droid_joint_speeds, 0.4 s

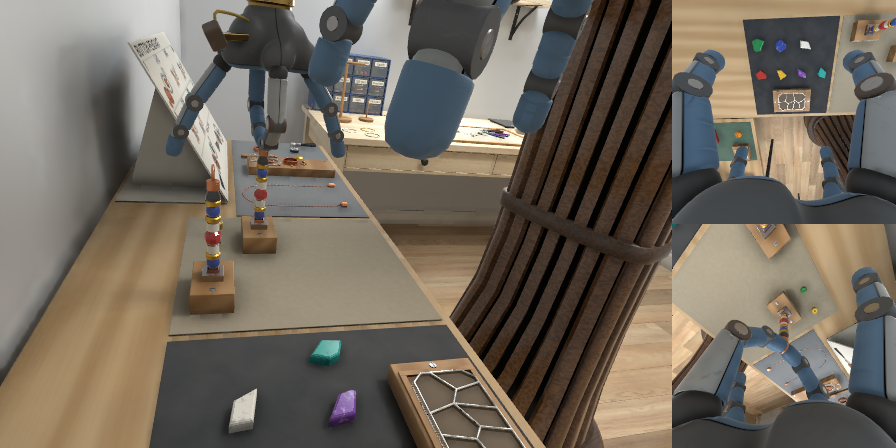R joints 36 94 -98 100 -88 82 -14, 689 -122 154, -1 0 -100, -22 -98 0, 0, tips 0 -8 162, 119 0 176, 0 8 162, -116 0 177. L joints -40 93 80 95 -87 -98 58, 752 278 292, 11 -4 -99, 38 -92 8, 195, tips 0 110 179, 110 0 179, 0 -110 179, -110 0 179. Torso joints 348. Camera 952 411 319, -55 -72 -42, -82 56 12

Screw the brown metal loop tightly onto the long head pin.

[-0.01, 0.03, -0.03, 0.00, 0.02, -0.04, 1.77, 1.00, 0.000, 0.000, 0.000, 0.000, 0.000, 0.000, 0.000, 0.000, 0.000, 0.000, 0.000, 0.000, 0.00, 0.00, 0.00, 0.00, 0.00, 0.00, 0.00, 0.00, 0.000, 0.000, 0.000, 0.000, 0.000, 0.000, 0.000, 0.000, 0.000, 0.000, 0.000, 0.000, 0.001]
